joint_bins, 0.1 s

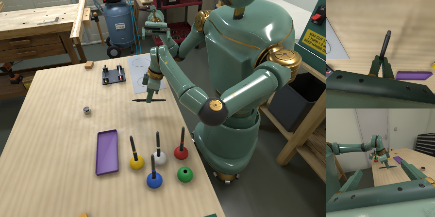R joints 28 30 32 136 -99 100 -61, 417 -227 226, 36 93 -7, 93 -35 13, 110. L joints 97 14 -74 100 108 -123 99, 554 4 68, 30 -6 -95, 39 92 7, 11. Torso joints 169. Camera 722 622 635, -25 -66 -70, -92 39 -4

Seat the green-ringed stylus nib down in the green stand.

128 128 128 128 128 128 128 255 129 129 126 132 125 124 121 0 128
